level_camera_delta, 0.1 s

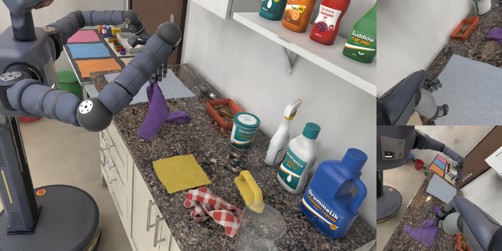R -67 486 979, 0 100 1, -31 -1 95, 0, tips 14 43 124, 22 52 126, 2 49 126, -13 47 122, -28 49 110. L -127 642 1541, 0 100 0, -100 0 -6, 45, tips 15 -17 124, 21 -76 125, 4 -77 125, -13 -77 122, -28 -78 109. Base. Camera 1509, 7 56 82, 99 -12 0

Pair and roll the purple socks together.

R502496493500500500500t506534481i497478490m503488494l500501500 L500500500500500500499t500500500i500499500m500500500r500500500l500501500 B500500500
